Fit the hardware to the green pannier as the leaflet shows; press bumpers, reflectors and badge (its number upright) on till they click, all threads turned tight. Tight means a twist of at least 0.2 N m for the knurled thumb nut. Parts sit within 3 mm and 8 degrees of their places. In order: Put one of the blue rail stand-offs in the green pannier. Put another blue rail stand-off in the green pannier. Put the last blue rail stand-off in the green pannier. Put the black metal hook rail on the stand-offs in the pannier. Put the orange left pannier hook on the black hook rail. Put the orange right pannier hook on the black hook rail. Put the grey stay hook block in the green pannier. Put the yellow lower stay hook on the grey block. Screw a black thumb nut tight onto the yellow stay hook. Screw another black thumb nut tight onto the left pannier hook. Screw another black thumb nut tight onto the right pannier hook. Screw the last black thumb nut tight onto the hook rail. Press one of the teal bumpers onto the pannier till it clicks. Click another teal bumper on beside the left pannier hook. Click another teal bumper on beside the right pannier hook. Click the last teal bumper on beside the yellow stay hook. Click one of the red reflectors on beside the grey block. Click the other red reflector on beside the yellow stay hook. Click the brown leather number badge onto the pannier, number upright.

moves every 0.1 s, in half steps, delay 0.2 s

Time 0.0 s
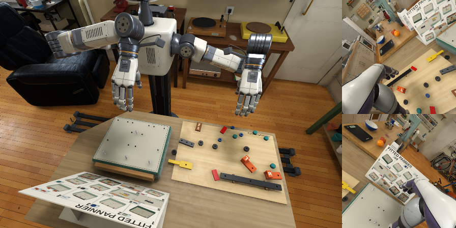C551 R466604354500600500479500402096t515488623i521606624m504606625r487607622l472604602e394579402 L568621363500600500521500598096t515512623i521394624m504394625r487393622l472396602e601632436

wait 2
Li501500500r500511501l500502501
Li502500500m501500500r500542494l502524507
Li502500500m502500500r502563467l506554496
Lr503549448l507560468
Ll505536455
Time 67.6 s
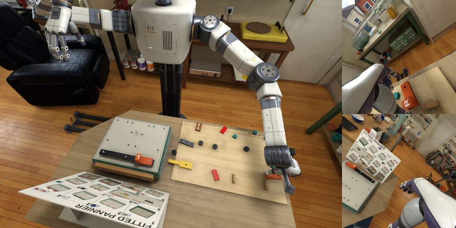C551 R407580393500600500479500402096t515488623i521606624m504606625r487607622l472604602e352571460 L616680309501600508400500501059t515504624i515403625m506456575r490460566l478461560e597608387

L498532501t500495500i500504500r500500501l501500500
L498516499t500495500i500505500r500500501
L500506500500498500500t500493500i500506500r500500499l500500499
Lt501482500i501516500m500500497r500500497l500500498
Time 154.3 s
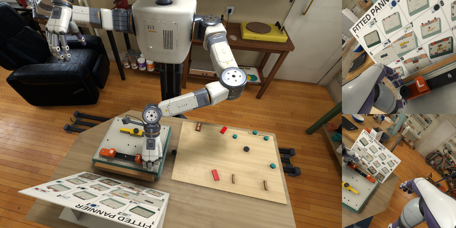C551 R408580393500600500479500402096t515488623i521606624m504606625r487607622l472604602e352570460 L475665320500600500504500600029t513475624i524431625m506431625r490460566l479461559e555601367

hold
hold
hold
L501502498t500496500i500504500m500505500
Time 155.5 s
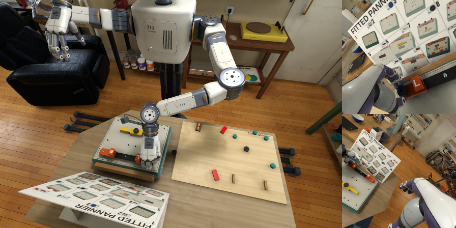C551 R407580393500600500479500402096t515488623i521606624m504606625r487607622l472604602e352570460 L475665320501600500508500600019t515470624i524435625m506437625r490460565l479461558e556601367

L501500498499538502500i498515495r500500497
L501500498499538502500t501475491i498514496m500513495r500500497l500500498
L500500500500538500500t501476491i498512496m500512495r500500497l500500498
L500500500500538500500t500478492m499511496r500500497l500500498e522490504
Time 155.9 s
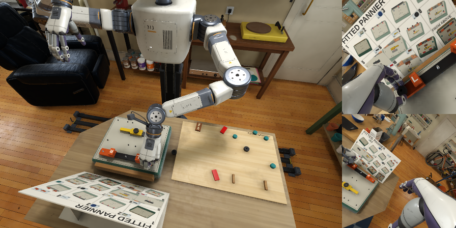C551 R407580393500600500479500402096t515488623i521606624m504606625r487607622l472604602e352571460 L475665320500600500532500595018t517470624i524436625m506438625r491460561l479461555e561600368

L500500500500538500500t500480493i498510497m499510496l500499498
L500500500500538500500t500481494m500509496r499499498l500499498
L500500500500536500500t499482495i499509498m500508497
L500500500500524500500t499483495l500499499
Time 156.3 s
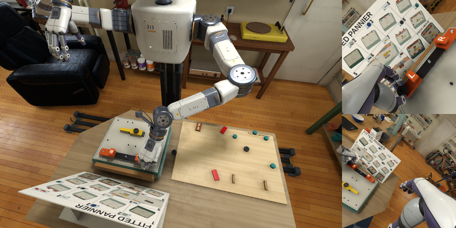C551 R407580393500600500479500402096t515488623i521606624m504606625r487607622l472604602e352570460 L475665320500600500556500583018t516470624i523435625m506438625r490460558l479460552e565598369

Lt499484495m500507497r500499499
Lt499485495i499508497l500499499
Lt498486495r500499499
Lt498487496i499507498m500506498r500498499
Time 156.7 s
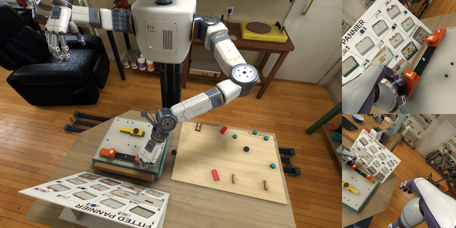C551 R407580393500600500479500402096t515488623i521606624m504606625r487607622l472604602e352570460 L475665320500600499564500577019t516470624i524435625m506437625r490459557l478459551e566598369

Lt499485495i499508498m500507497
L500500500500506500500t499481494i498509497m500509496
L502500501502528501500t499482494i498510497
L502500501502554501500
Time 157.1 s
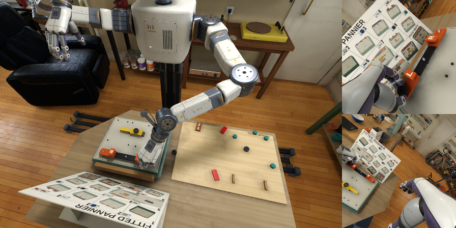C551 R407580393500600500479500402096t515488623i521606624m504606625r487607622l472604602e352570460 L475665320500600499565500576019t516470624i524435625m506437625r490457556l478458551e566598369

L500500500502568501500t500482494
L500500500499572502500
L500500500499574502500
L500500500500572500500t499481494
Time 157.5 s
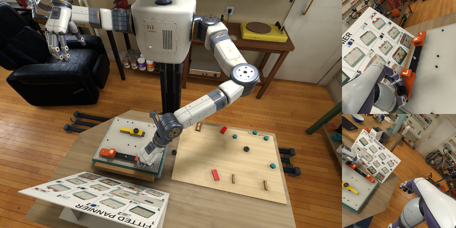C551 R407580393500600500479500402096t515488623i521606624m504606625r487607622l472604602e352570460 L475665320500600500590500544019t516470624i524435625m506437625r490457556l478458551e566599369

L500500500500554500500
hold
hold
hold
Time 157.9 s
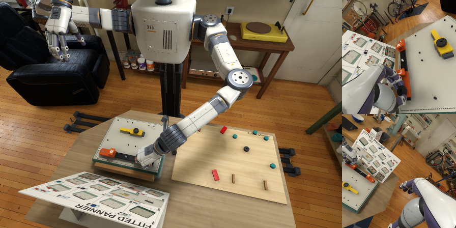C551 R407580393500600500479500402096t515488623i521606624m504606625r487607622l472604602e352570460 L475665320500600500599500510019t516470624i524435625m506437625r490457556l478458551e562604369

hold
L501500502500516500500
L501500502500532500500
L501500502500542500500
L499500502500544500500t498483494e460502494
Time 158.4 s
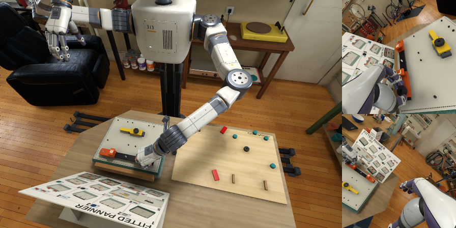C551 R407580393500600500479500402096t515488623i521606624m504606625r487607622l472604602e352570460 L475665320500600500600500504018t516470624i524435625m506437625r490457556l478458551e560605369

L501500502500544500500
L501500502501544498500
L501500502501542498500
L501500504501540498500
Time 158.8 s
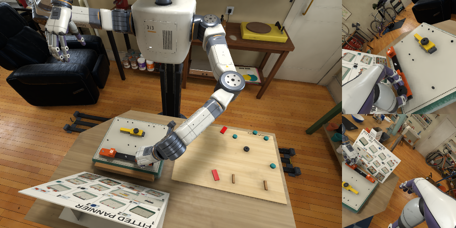C551 R407580393500600500479500402096t515488623i521606624m504606625r487607622l472604602e352571460 L475665319499600500597501475018t517469624i523435625m506437625r490457556l478458551e552605368

L501500504500528500500t494483494i499512496m500508497
hold
Lt491483494m501506497
hold
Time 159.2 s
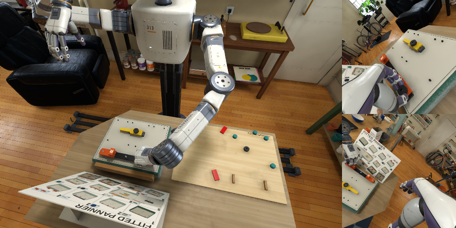C551 R407580393500600500479500402096t515488623i521606624m504606625r487607622l472604602e352571460 L474665319499600500590501456018t520469624i523434625m505439625r490457556l478458551e545606368

hold
L499500502500500500500
Lt490483494i499511497
hold
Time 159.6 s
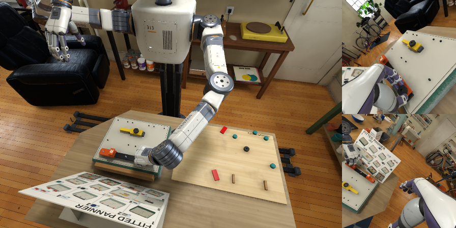C551 R407580393500600500479500402096t515488623i521606624m504606625r487607622l472604602e352571460 L474665319499600500589501455018t519469624i524435625m506438625r490457556l478458551e545606368

hold
L500500500500500500500
hold
hold
